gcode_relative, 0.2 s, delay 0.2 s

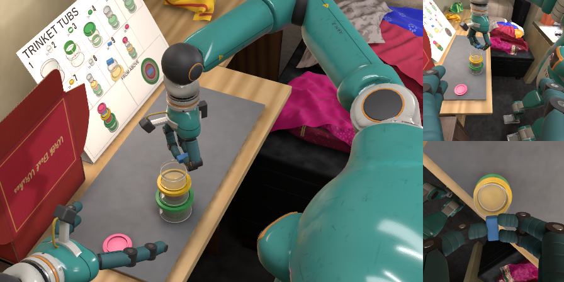R 402 -233 151, 0 1 -100, 69 -72 0, 10, tips 0 -15 129, 12 12 130, -12 13 130. L 394 77 305, -18 -89 -43, -98 16 7, 126, tips 0 75 145, 12 -74 147, -12 -74 147. Base. Camera 80 581 1048, 22 -68 -70, -95 -32 1

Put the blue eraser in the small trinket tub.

T1 G91 G1 X6.6 Y6.7 Z-2.0 A0.0 B0.0 C0.0 S0.0
